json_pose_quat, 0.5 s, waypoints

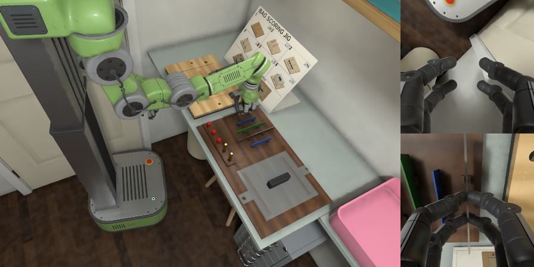R 573 -66 928, 0 0 -100, -25 97 0, 0, tips 18 -6 146, 18 6 146, -18 7 146, -18 -5 146. L 169 241 600, -2 13 -99, -84 53 9, 29, tips 18 23 147, 18 -22 147, -18 -22 147, -18 23 147. Base. Camera 166 -769 1817, 18 55 -81, 98 -20 8
{"right": {"position": [0.573, -0.066, 0.928], "rotation": [0.000, -0.127, 0.992, 0.001], "gripper": 0.000, "thumb": [0.018, -0.006, 0.146], "index": [0.018, 0.006, 0.146], "middle": [-0.018, 0.007, 0.146], "ring": [-0.018, -0.005, 0.146]}, "left": {"position": [0.169, 0.241, 0.600], "rotation": [0.024, -0.478, 0.876, 0.064], "gripper": 0.029, "thumb": [0.018, 0.023, 0.147], "index": [0.018, -0.022, 0.147], "middle": [-0.018, -0.022, 0.147], "ring": [-0.018, 0.023, 0.147]}, "base": [0.000, 0.000, 0.000]}

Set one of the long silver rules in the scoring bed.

{"right": {"position": [0.543, 0.002, 0.968], "rotation": [-0.001, -0.127, 0.992, 0.001], "thumb": [0.018, 0.016, 0.133], "index": [0.018, -0.026, 0.125], "middle": [-0.018, -0.024, 0.126], "ring": [-0.018, 0.026, 0.125]}, "left": {"thumb": [0.018, 0.023, 0.146], "index": [0.018, -0.023, 0.146], "middle": [-0.018, -0.023, 0.146], "ring": [-0.018, 0.023, 0.146]}}
